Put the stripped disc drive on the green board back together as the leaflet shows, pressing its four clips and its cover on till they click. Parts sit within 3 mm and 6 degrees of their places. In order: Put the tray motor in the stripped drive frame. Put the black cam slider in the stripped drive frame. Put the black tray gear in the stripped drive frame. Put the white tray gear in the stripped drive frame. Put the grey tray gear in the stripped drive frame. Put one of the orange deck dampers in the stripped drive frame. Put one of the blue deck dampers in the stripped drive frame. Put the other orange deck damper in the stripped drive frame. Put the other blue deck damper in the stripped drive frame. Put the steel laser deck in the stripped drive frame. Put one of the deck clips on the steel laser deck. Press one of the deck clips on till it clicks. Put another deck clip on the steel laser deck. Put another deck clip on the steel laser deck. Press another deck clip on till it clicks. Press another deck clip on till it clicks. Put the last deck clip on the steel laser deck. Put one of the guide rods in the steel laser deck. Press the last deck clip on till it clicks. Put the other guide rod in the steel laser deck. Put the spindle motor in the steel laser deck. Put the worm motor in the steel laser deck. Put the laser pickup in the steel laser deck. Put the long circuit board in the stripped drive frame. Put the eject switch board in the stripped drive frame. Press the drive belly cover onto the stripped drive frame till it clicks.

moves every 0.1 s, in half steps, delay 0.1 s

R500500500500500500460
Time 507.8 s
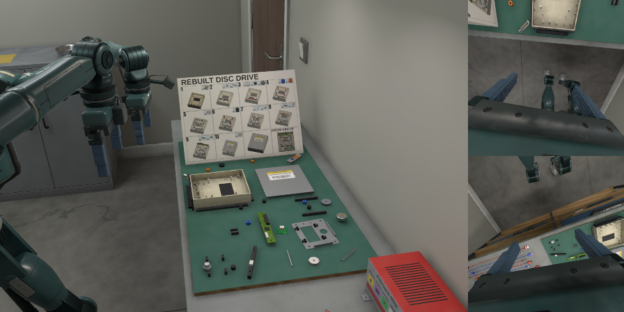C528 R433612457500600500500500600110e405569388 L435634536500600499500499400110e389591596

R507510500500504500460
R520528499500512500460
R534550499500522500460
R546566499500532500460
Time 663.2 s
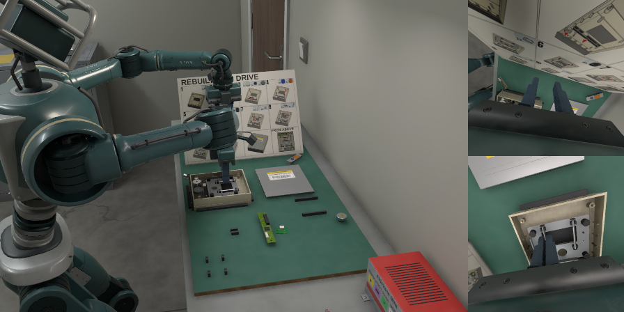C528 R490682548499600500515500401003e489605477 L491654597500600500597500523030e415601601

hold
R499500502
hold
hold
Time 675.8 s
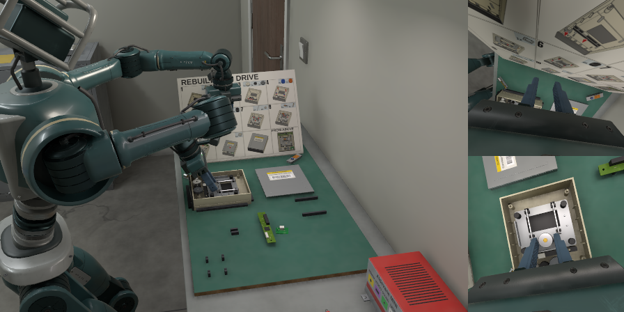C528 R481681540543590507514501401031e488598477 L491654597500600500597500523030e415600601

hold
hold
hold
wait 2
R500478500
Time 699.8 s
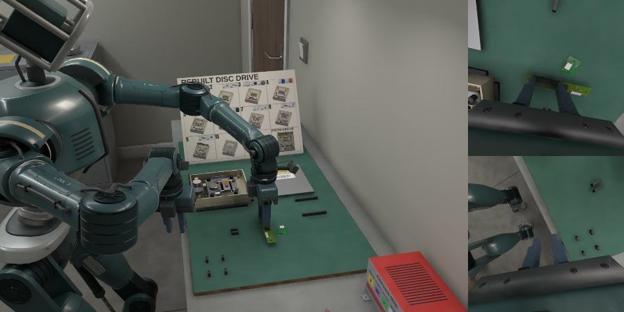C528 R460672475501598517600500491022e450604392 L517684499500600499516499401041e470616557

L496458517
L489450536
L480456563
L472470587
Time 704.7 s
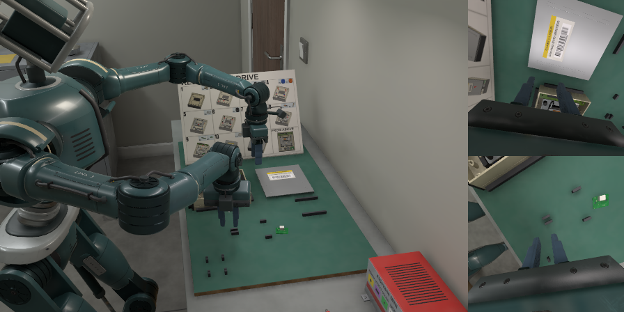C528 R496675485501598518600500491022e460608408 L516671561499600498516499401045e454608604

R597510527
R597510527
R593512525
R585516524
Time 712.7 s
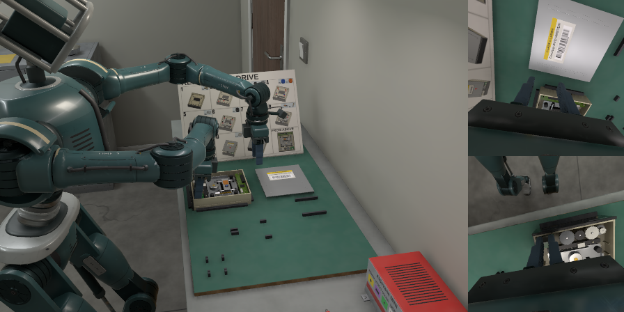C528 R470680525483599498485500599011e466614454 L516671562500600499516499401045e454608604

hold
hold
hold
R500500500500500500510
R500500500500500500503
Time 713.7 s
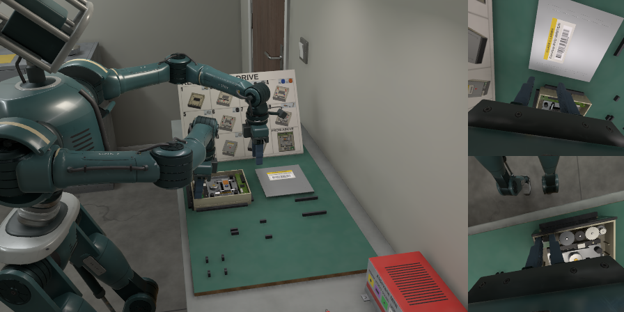C528 R470680525483599498485500599014e466615454 L516671562500600499516499401045e454608604

R500484500
R503466495501502498500 L501500496501502498485
R518456476504506498500 L508492477501504496500
R536460452506510499516 L517484452498506489500
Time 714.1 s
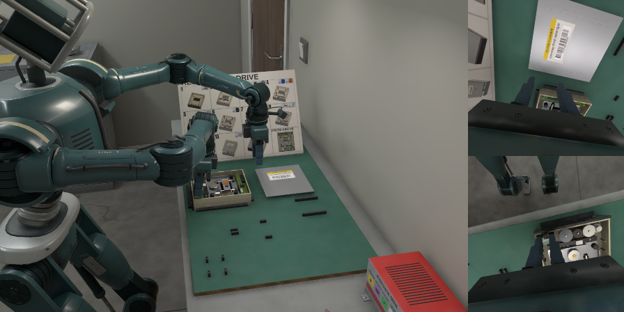C528 R470676525484599499485499599014e466613453 L516671561500600499515499401040e454608604

R550472430507514497500 L528474425494510484500
R558486418508516495500 L532470407494514480500
R561496413508516495500 L536466397494514477500
R564498413508514495500 L538464394491514477500
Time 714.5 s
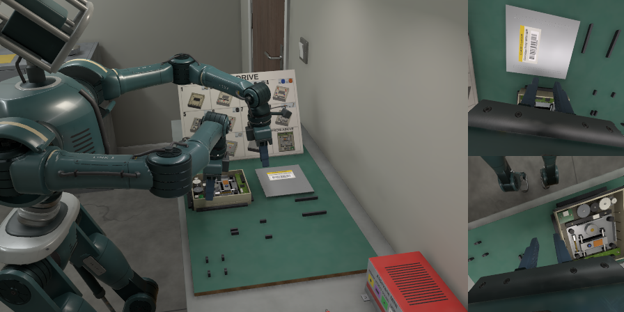C528 R481671510487599505496494600030e467609438 L522666545512599495506494400030e458607598

R564498413508514495500 L538464394489514476500
R562498412508516495500 L538466394489516476500
R562498412508516495500 L537466393488516478500
R562498412508516495500 L537466393488516478500
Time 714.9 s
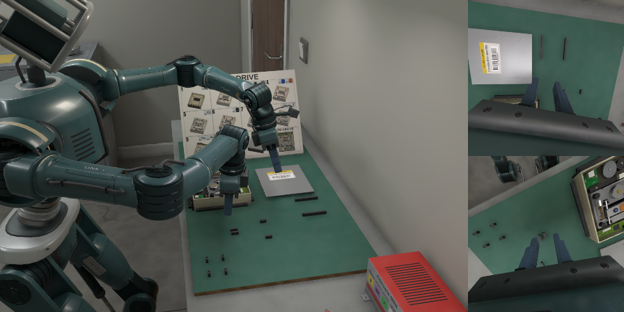C528 R494670492491599513506488599030e465610421 L530658522528595486494487401030e464605588

R562498412506516494500 L537466395488514478500
R561500413506514494500 L536472401487514480500
R562502416506514494500 L528486420489512483500
R557506420506514494500 L520500444492508487500
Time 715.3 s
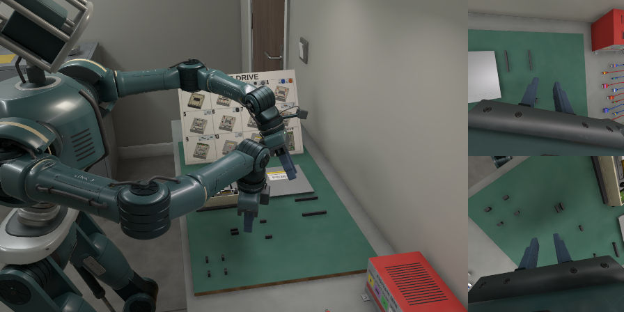C528 R507670474496598519516482597030e460611409 L537652501539589475482480404030e468605575

R545512439505512496500 L510504471494504494500
R530516458502510497500 L504502491
R516512479
hold
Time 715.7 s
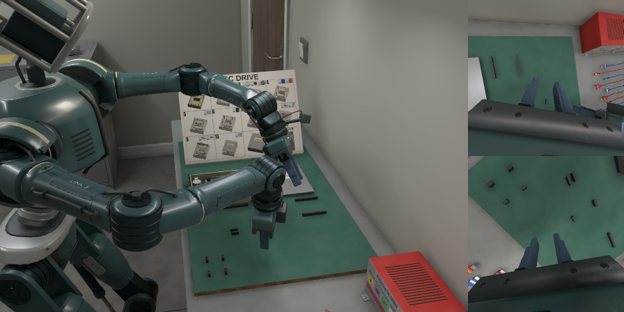C528 R516672462500598522524479595030e458612404 L539653496541586471478478405030e469606571

hold
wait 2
B500500501
B500501508
B500503521
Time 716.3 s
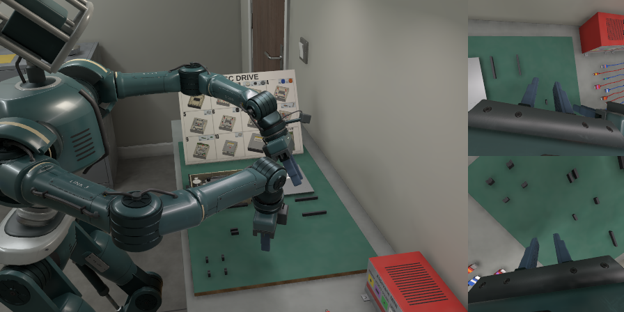C528 R516673462501598521524479595030e457613403 L539653496541586471478478405030e469606571

B500506536
B500509549
B501511560
B501512569
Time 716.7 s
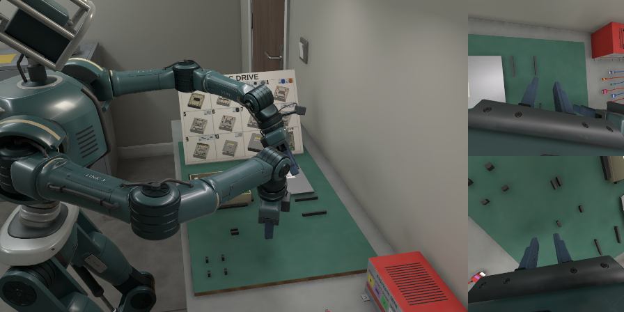C528 R519673477499598522515479597030e466613413 L539653513544586475487478403030e462606581

B500512574
B500512575
B500512574
B500512569
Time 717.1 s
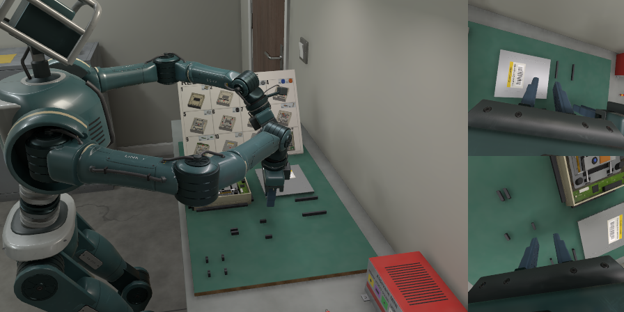C528 R521673512494598521494479598030e482613438 L533652551548586485508478403030e444606602

B500511561
B500509550
B500506537
B500503523
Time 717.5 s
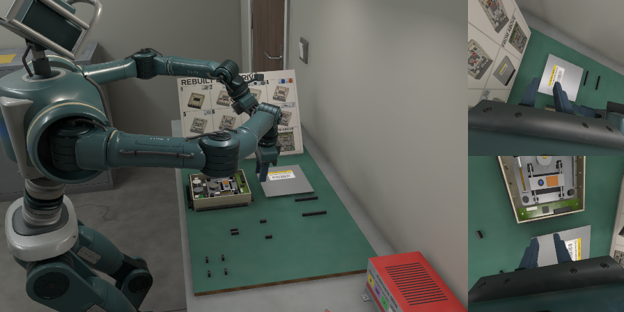C528 R516673542491598519477479595030e491613463 L521652583550586493525478406030e424606616

hold
hold
hold
hold
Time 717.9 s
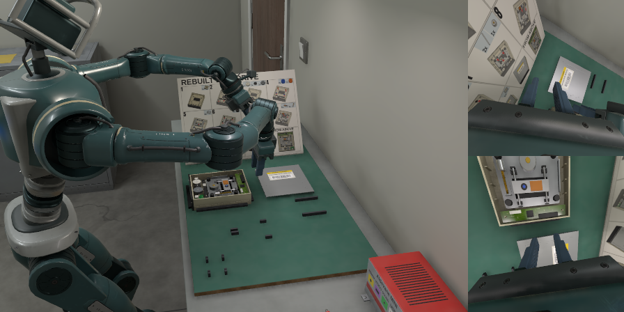C528 R514673548490598519473479594030e493613468 L517652589551586496529478407030e419606619

hold
R520502491503502499500 L510514492499502497500
R542502480503506499500 L522528481499504494500
R567504470506510499500 L534546470498506492500
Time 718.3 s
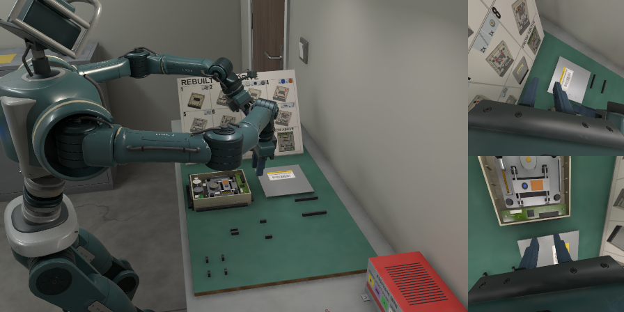C528 R516673547490598519473479594030e493613468 L518653588551586495528478407030e420607618

R581508464507512497500 L542556465499506487500
R585518462507512497500 L547566461499508487500
R578528465507512497500 L549568458499508487500
R553536477506510499500 L545566460499508487500
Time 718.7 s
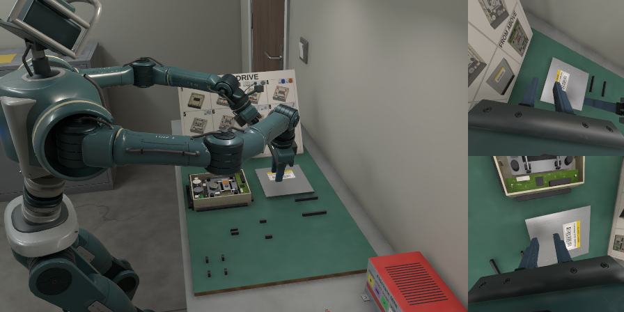C528 R531675540493597524481475595030e493614466 L526664581557582492522475406030e424614612

R529536488506508499500 L539560466499508487500
R509524497 L527550477498506489500
R504508498 L516538487498504492500
L508520495
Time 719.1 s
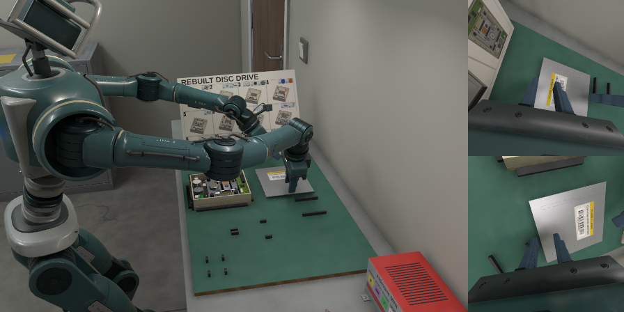C528 R539681537495596528486471595030e492618467 L534676575562577488516473405030e428623602

hold
hold
hold
hold
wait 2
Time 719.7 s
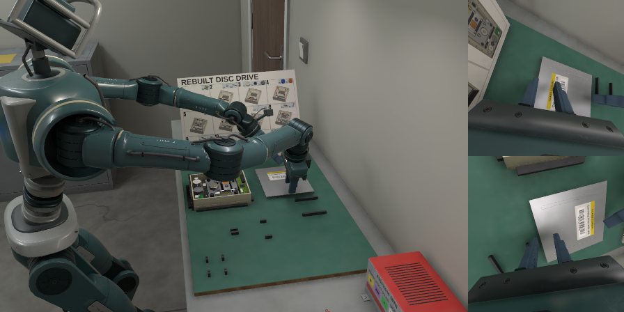C528 R539681537495596528486471595030e492618466 L536680574564575487514472405030e429625601

R498514503 L501514498
R498528506 L501528498
R497530508 L502530494
R499518509 L502518494
R498508511 L500508488
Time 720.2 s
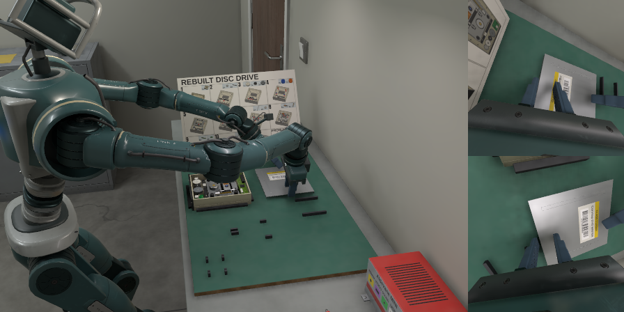C528 R539685538495596528486471595030e492620468 L536684573564575487514472405030e429627599

R498504513 L501506484
R498500518 L503504481
R496500521 L504502476
R496500521 L502502475
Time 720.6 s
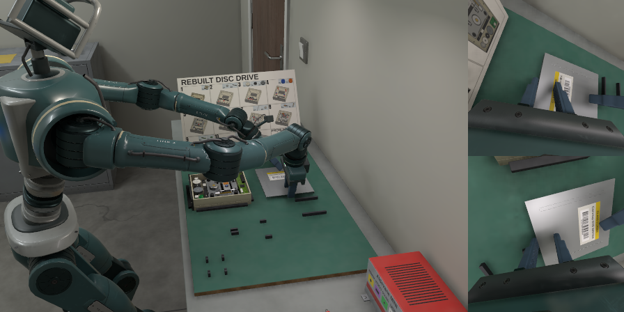C528 R539686539495596527486472595032e492621470 L536685573565576488515473405031e429627597

R496500521
hold
hold
R496482521 L502482475
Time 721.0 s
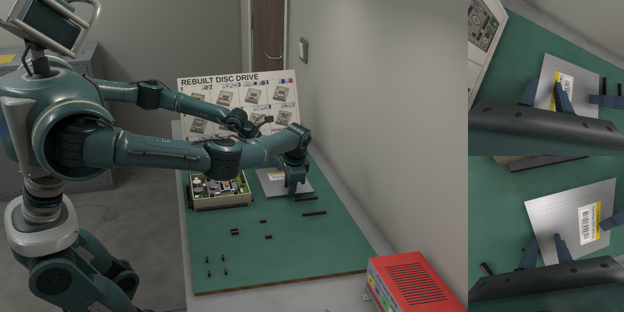C528 R539686539495597526486474596032e492620471 L536685573564576490516474405032e430627597

R492464519 L499464473
R478450507 L487450465
R462448496507502500500 L470450451494506498500
R447454487507504500500 L459454442494510498500
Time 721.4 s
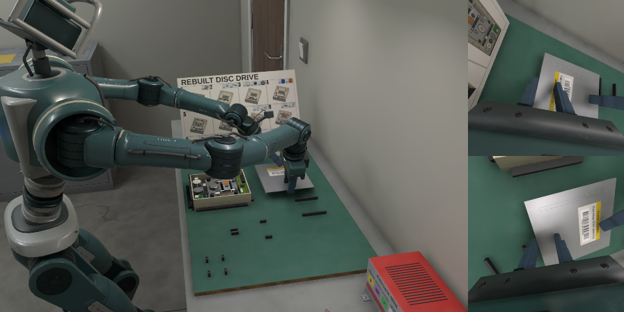C528 R538681539495597526486474596032e492618468 L535680572564576490516474405032e429624600

R442460483506504502500 L452462438
R447468487506504502500 L456468443493510500500
R460474495 L468476450
R477484506 L482484462
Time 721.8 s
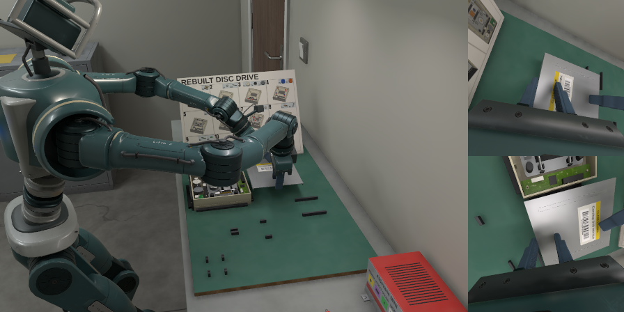C528 R528674532496597526490474596033e492614454 L526672566564576488513475404032e426619608

hold
R494494517
hold
B500499499
B499496491
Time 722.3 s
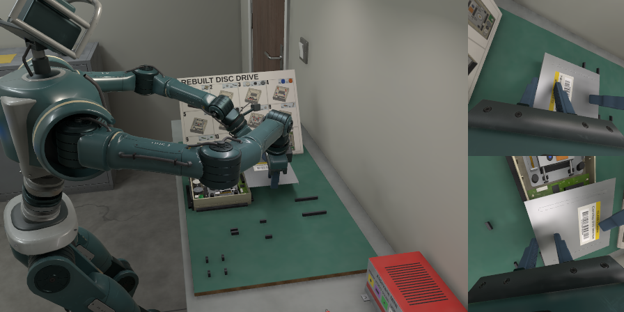C528 R525673530496597526490474596033e491613451 L524671564563577488512474404033e425618609

B498489476
B496480459
B495473446
B493469437
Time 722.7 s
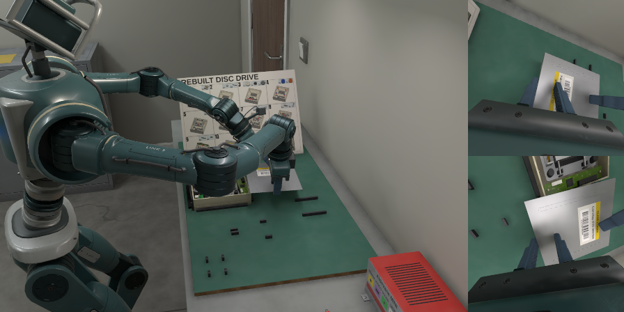C528 R527672518498597526496474597033e488613440 L528671551562576483506474404033e432618602

B493468433
B493469434
B494472441
B495477452
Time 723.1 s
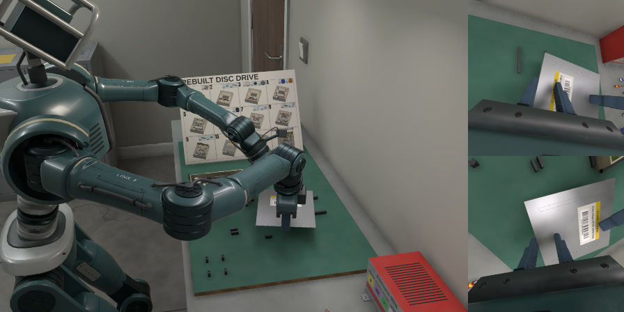C528 R529672475503597526514474595033e476613407 L536671508558577472488474404033e452618577

B496485467
B498493484
hold
hold
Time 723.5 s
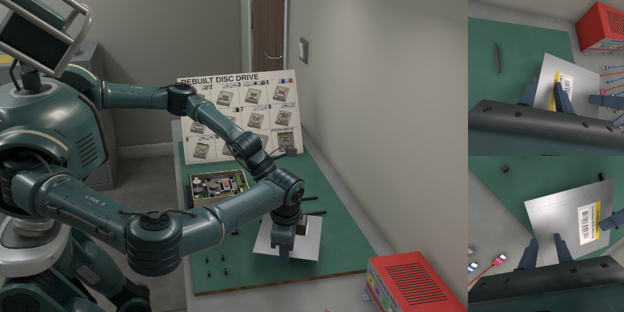C528 R526672452506596526524474593033e466613390 L537671484555577467478475406033e460618562

hold
hold
R480500513506502499500 L470500469493506500500
R457504508 L448506463493508500500
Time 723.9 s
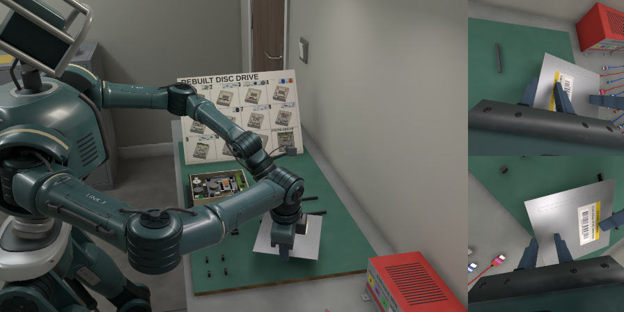C528 R526672453505597526524474593033e467613391 L537671485555577466478474406033e460618562

R434510502507504497500 L426510456493510500500
R422510499507506497500 L415510454493512500500
R415512499507506497500 L409512453492512502500
R413512498507506497500 L406514453493512503500
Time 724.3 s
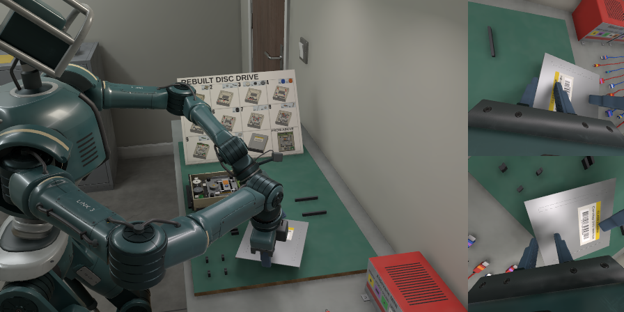C528 R514675450506597525528474593033e460614382 L526674482554576465475475407033e459620566

R414514496507506497500 L406514453493512503500
R414514496506506499500 L405514452492512502500
R414514496506506499500 L406514453492512502500
R418512497507506497500 L407516456493514503500
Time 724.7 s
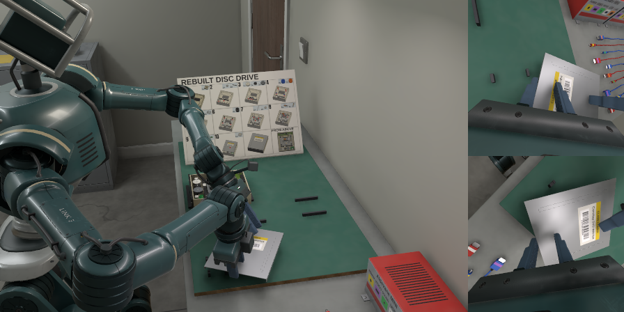C528 R495679446508597524532475591033e450614371 L509677477553576462471475408033e457623569

R432516501 L419516459493512503500
R452520504507502497500 L438520464492510502500
R476522511 L460522469
R493518514 L476520475
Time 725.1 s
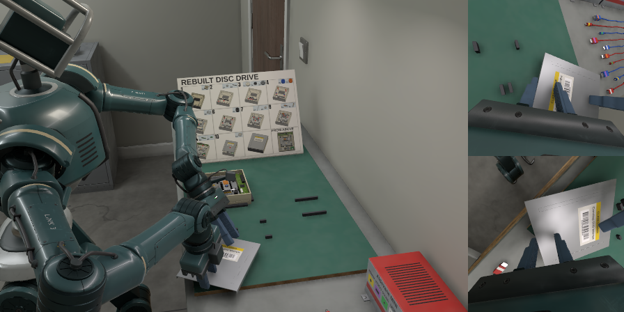C528 R480683443509597524535475590033e441615365 L495682473551576460466475409033e456627569

R503510517 L484510477492506505507
hold
hold
hold
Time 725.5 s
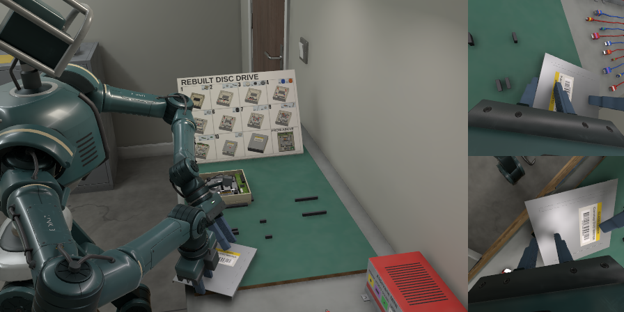C528 R479686443508597524536475590033e440615365 L494684473551576460466475409033e456629568

R506498516507500497500
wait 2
R503498509 L488502485
R501498503 L491502492
R498496496 L494500498493504503500
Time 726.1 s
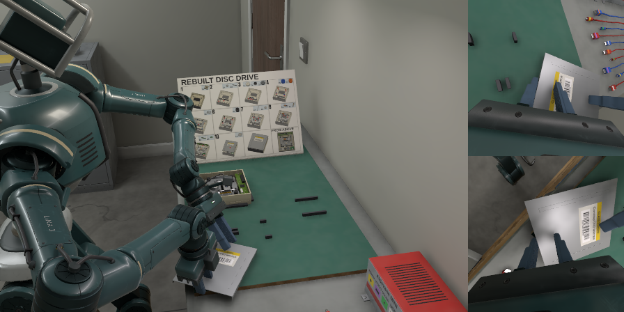C528 R479686442509597524536474590032e440615365 L494684473550576459465474410032e456629569

R497496491 L498498503
R497498493 L501498506497500501510
R498500496 L503500507500500500500
L501500503500500500494
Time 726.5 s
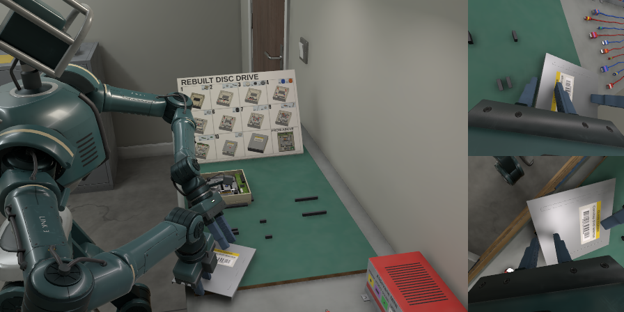C528 R478685441510596526536472589030e437615363 L494684474549575456465471411040e455629571

hold
hold
hold
R500484500
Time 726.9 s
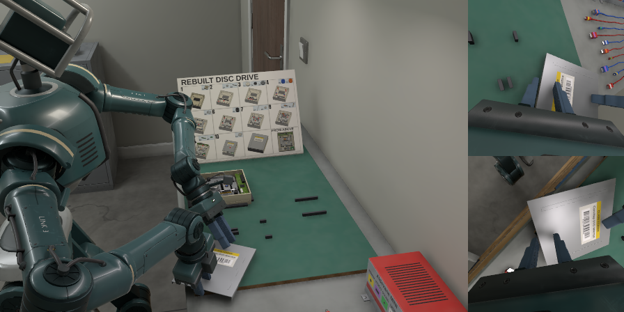C528 R478685441510596526536472589030e437615363 L494684474549575456464471411030e455629571

R501468498500502500500
R506468499497512501500
R509476497492522505500e516490508
R514482497491530506500e525490514
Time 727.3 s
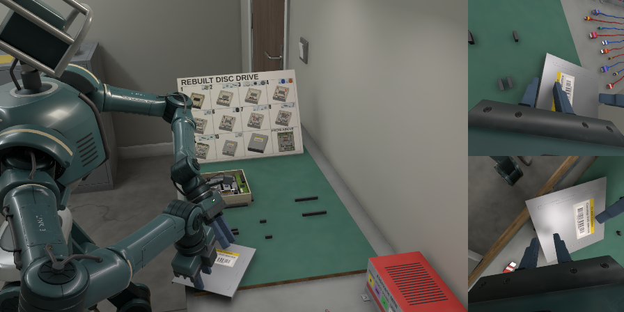C528 R479680441511596525541473587030e436613363 L494684474549575456464471411030e455629571

R518484495490534505500
R522488493488536507500
R527492491490536508500
R527496491492536509500
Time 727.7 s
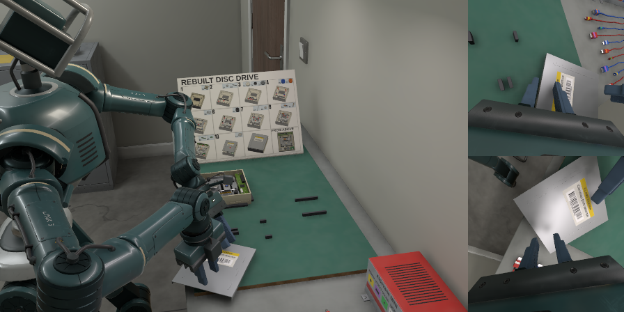C528 R483677439510598514562482576030e441612365 L494684474549575456465471411030e455629571

R525498490492534509500
R526498493492534509500
R528500494492536509500
R528500497492536509500
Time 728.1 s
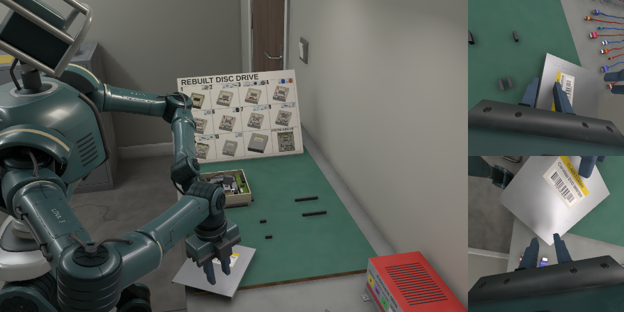C528 R488677438507600507578490561030e447612369 L494684474549575456465471411030e455629571

R528500501493534510500 L500498500
R526500508495534511500 L500488500
R525500514495536511500 L500478500
R522500517495536511500 L498478499502490504500
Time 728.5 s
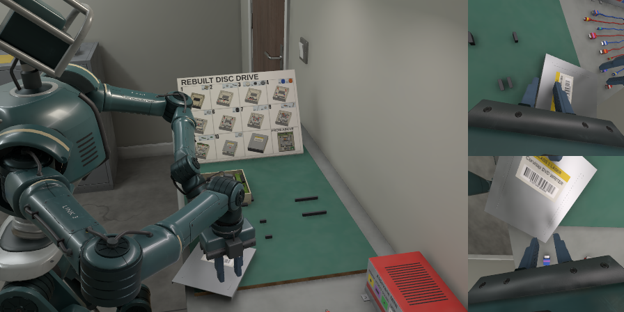C528 R494677438499600501593501536030e453613374 L494682474549575456464471411030e455629571

R518500519497536512500 L495482497503480509500
R515500521498534513500 L487484494503472514500
R514502523498534513500 L486484493503468514500
R511502527500536512500e525500531 L481488492502466516500
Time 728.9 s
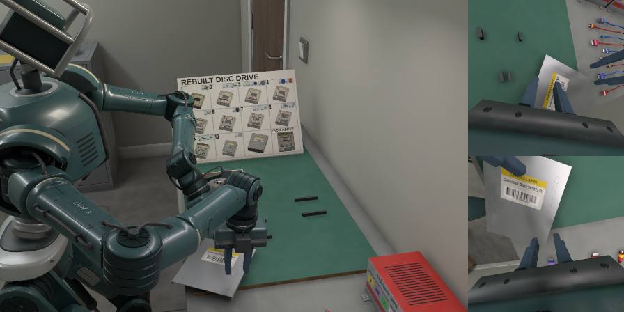C528 R498677442489599500599511511030e460614381 L492678473549580465481471406030e457627568

R511502527500536512500 L482492491502466516500
R510502525500534512500 L478496490501466517500
R508506524501534513500 L479496489499466516500
R507512522502534511500 L476498489497466515500
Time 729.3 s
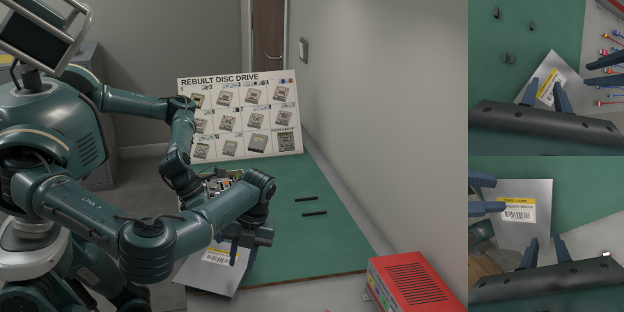C528 R500677448481598503597520486030e464615387 L488677471547586478508471405030e458628560

R508514517503532509500 L478498490497466515500
R506512513502526508500 L478500490497466515500
R503510509503518507500 L478500490495466516500
R502506504502510504500 L476500489493466514500
